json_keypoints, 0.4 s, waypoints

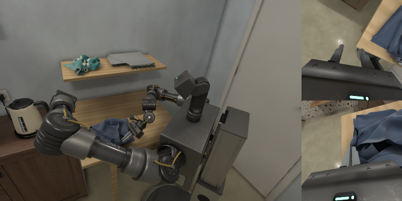R 406 63 862, 40 69 -60, 86 -50 0, 4. L 561 325 949, 0 0 -100, -34 -94 0, 50. Base. Camera -48 624 1623, 39 -74 -54, -86 -50 7
{"right": {"points": [357.8, -20.4, 933.5, 395.6, 68.9, 861.8, 416.6, 56.7, 861.7]}, "left": {"points": [560.4, 324.8, 1068.9, 548.9, 291.9, 948.9, 572.4, 357.7, 949.0]}, "base": [0.0, 0.0, 0.000]}

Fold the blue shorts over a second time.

{"right": {"points": [356.7, -17.8, 927.3, 394.1, 69.7, 853.5, 412.4, 59.3, 853.4]}, "left": {"points": [560.2, 324.4, 1069.1, 548.7, 291.5, 949.0, 572.3, 357.3, 949.2]}}
